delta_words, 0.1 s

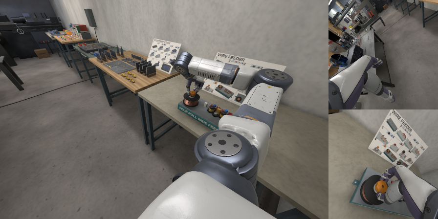R 169 372 613, 2 100 0, 83 -1 56, 32, tips 14 22 124, 24 69 125, 6 70 125, -10 43 56, -22 41 51. L -591 -70 -113, 0 100 0, 81 0 -58, 96, tips 15 12 123, 21 -106 124, 4 -106 125, -13 -107 122, -28 -104 102. Base. Head -55 40. Camera 504, 0 64 77, 100 0 0

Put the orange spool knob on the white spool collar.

R left 1 near 1 tipaway 0 close 15t502516497i499493498m500489496r500500500l501500500 L near 1 tipaway 0 B500500500 E500500
